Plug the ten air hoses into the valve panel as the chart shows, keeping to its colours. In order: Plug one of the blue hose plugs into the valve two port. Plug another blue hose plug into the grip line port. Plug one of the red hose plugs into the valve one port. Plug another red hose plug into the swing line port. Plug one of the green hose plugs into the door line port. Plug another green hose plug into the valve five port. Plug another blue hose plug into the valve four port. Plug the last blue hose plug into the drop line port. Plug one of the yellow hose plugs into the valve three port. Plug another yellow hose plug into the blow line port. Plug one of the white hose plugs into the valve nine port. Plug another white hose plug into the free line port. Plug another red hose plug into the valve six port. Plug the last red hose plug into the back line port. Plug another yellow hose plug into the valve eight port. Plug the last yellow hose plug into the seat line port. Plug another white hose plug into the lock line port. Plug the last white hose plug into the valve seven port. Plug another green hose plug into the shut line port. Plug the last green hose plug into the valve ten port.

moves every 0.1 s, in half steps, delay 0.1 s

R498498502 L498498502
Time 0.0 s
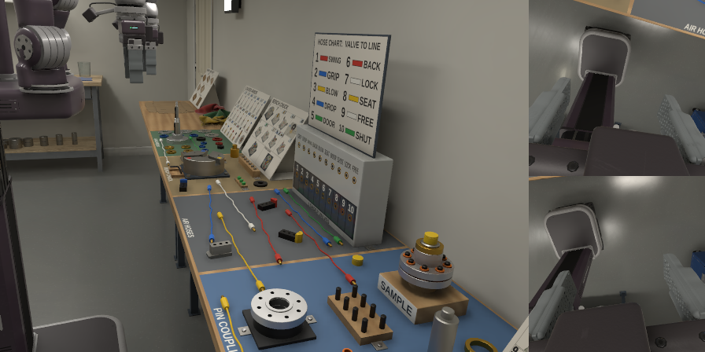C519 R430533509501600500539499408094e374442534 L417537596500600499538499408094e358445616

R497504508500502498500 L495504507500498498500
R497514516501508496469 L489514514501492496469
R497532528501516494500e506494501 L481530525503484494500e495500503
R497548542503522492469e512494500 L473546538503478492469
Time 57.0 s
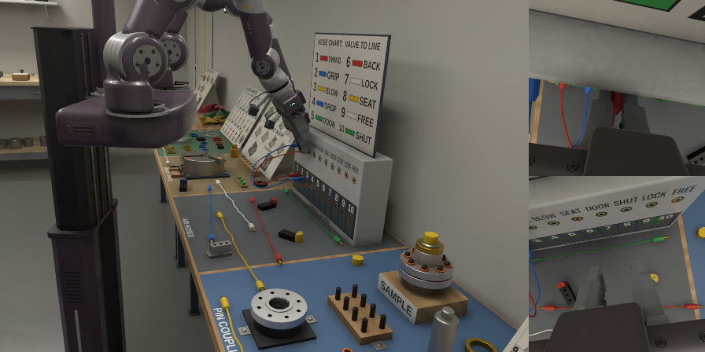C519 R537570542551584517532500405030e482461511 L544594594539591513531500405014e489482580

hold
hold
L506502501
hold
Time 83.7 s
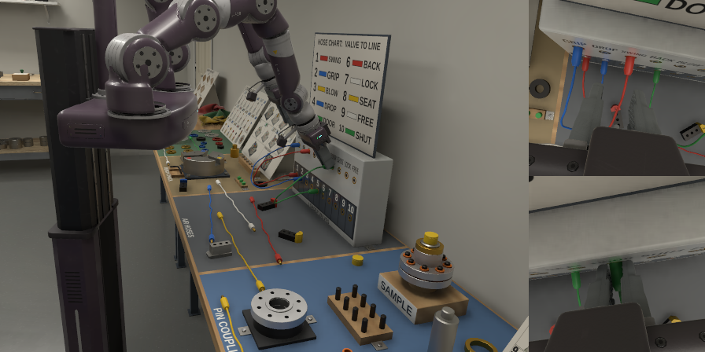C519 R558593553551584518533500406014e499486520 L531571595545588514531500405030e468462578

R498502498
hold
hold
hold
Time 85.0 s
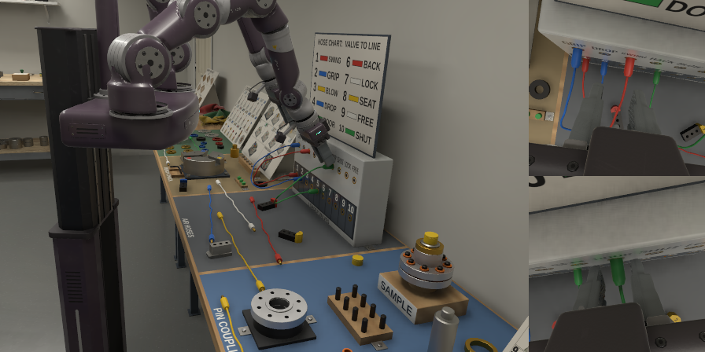C519 R556587552551584518533500405030e496480519 L532571595544588515532500405030e468461578

R466442444500518500500 L489496484502486498500
R466456421500528500500 L485494476502478498500
R466470403500534500500 L480494473502474498500
R468480394498536500500 L480494471502472498500
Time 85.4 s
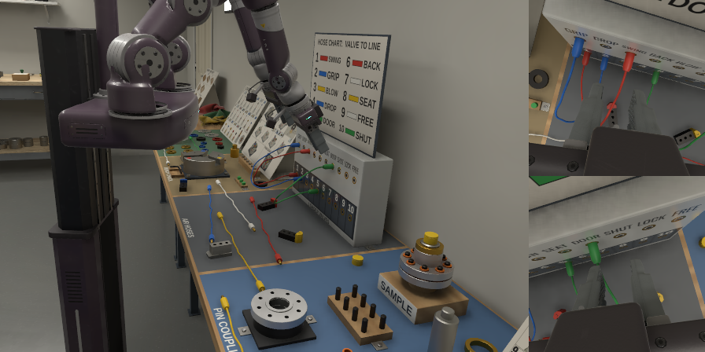C519 R549577538554584509516501401030e490468512 L529570591543588521545500411030e470458575

R468484390498540500500 L478494470502470498500
R466484391498540500500 L478494472502470498500
R466482391498540498500 L478494472502470498500
R464482391498540498500 L478492472502470498500
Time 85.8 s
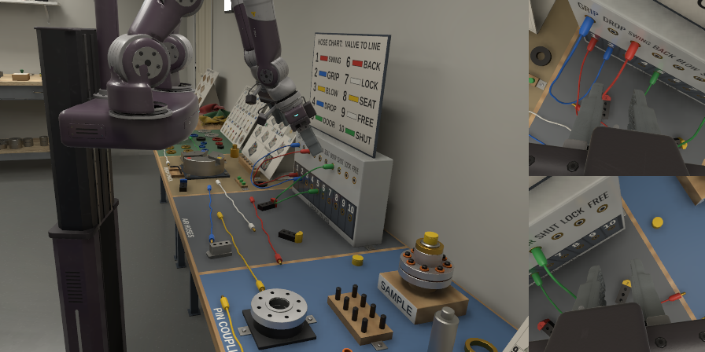C519 R542573516555584494489500401030e487462505 L524569585538587531564500423030e472456569

R464482391498540500500 L476494470504470497500
R464482393498540500500 L476494472504470497500
R467484396498540500500 L478494472502472500500
R469486404498536498500 L479496476502474500500
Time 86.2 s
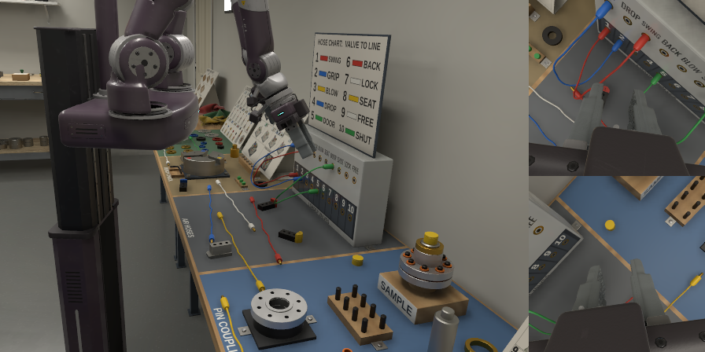C519 R535570494551584480462501408030e484457496 L520568579532586541579500439030e474455562

R473488428498528498500 L484496481502480500500
R480490453498520500500 L487496488500488500500
R489494476 L493498495500494500500
R495498493498504500500
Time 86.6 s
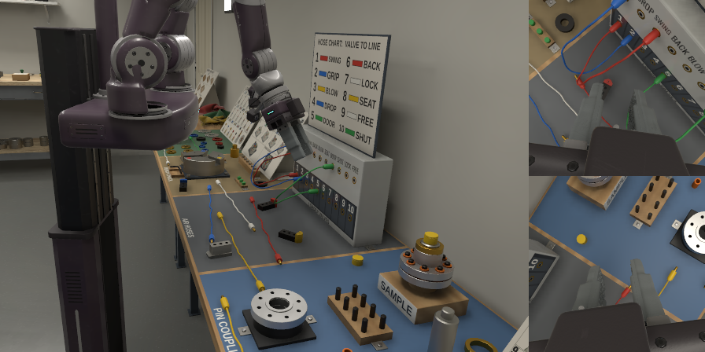C519 R532568483548583472449500414030e482454492 L517568576527585545585500447030e474455559

hold
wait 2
R498498498
L496498501
hold
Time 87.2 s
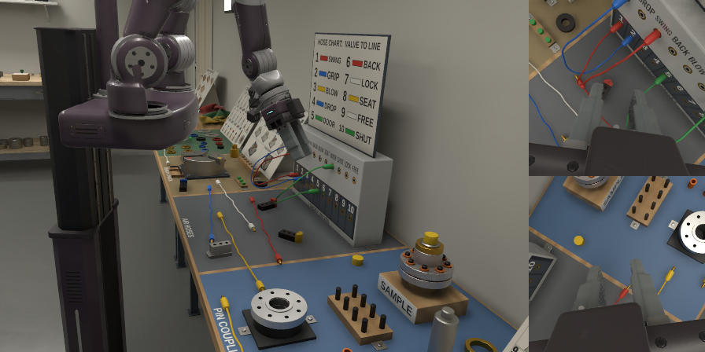C519 R532568483547583471448500414030e482455492 L517568576527585545585500447030e475455559

hold
hold
B497502500
B490507500
B481514500
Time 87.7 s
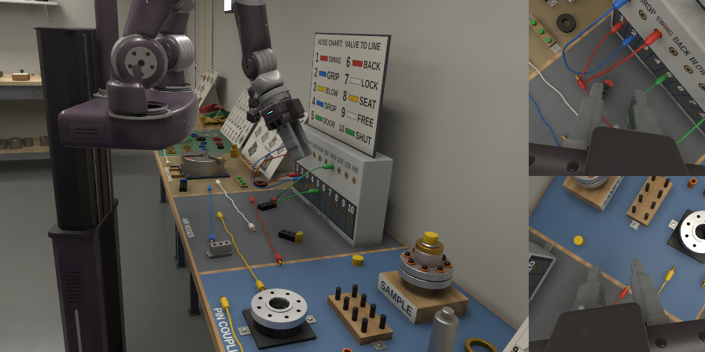C519 R531569484547584471448500414030e480455493 L516568577527585545585501447030e473455560

B471522500
B461529500
B454534499
B450538499
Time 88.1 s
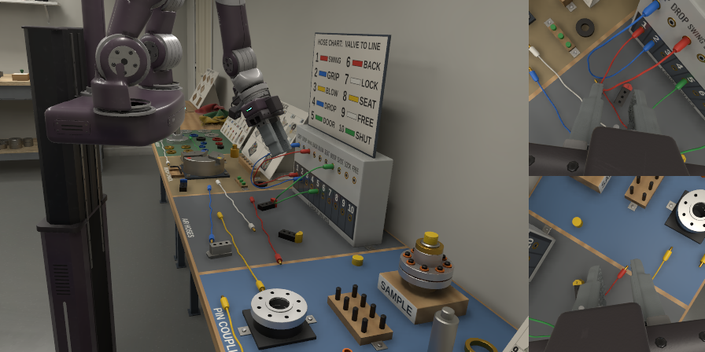C519 R514568495547583471448500414030e464454504 L500568588527585545585500447030e457455571

B448539500
B448539500
B450537500
B455534499
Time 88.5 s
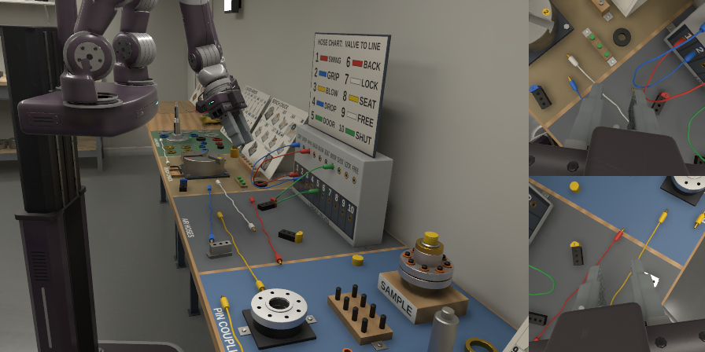C519 R492568511547583471448500414030e443455520 L478568604527585545585500447030e435455587

B462529499
B470523500
L505500495500500500500 B480515500
L507500494 B490507500
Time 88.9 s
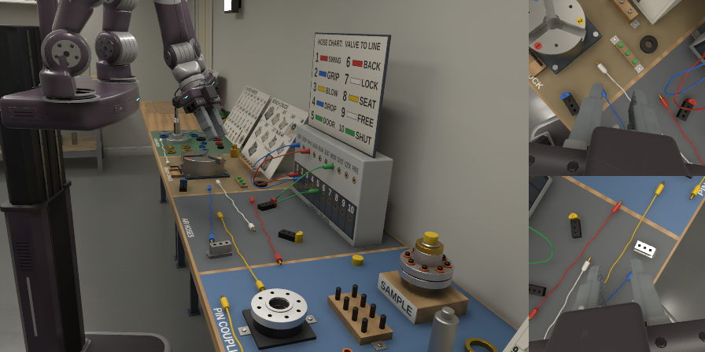C519 R478567521548583471448500414030e430455529 L464568615528585544585500447030e422455597

hold
hold
hold
hold
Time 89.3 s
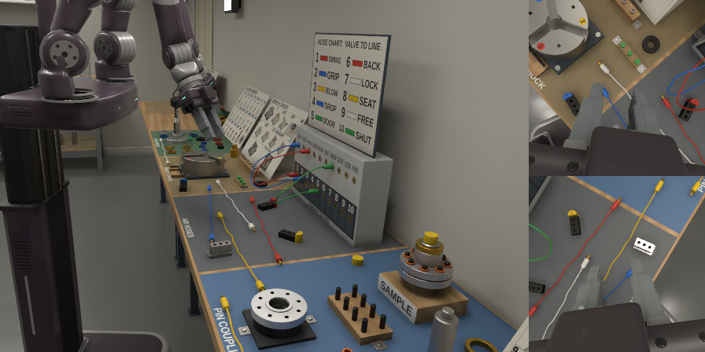C519 R479568520547583471448500415030e429455530 L465568614527585544585500447030e421455597

hold
hold
hold
hold
